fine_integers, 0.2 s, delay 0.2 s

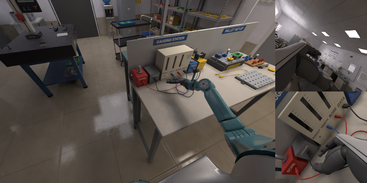R 562 -432 92, 57 78 -24, 64 -61 -46, 13, tips 15 27 124, 15 66 126, 6 44 74. L 142 417 633, 99 12 -4, 10 -92 -37, 96, tips 15 12 123, 21 -106 124, 4 -106 125. Base. Head -22 45. Camera 134 -31 543, 66 -27 -71, -38 -93 0
56239,-43185,9183,-19404,-4411,-11703,1317,1494,2693,12419,1501,6643,12561,625,4378,7445,14241,41677,63322,-20329,2649,-19024,9600,1513,1195,12310,2122,-10563,12425,409,-10616,12531,0,0,0,-3882,7840

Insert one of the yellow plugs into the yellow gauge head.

55524,-43136,9160,-19849,-8175,-11005,1321,1479,2709,12418,1482,6660,12563,618,4361,7390,14232,41679,63324,-20329,2646,-19023,9600,1512,1192,12311,2122,-10561,12426,409,-10614,12531,8,3,2,-3879,7840
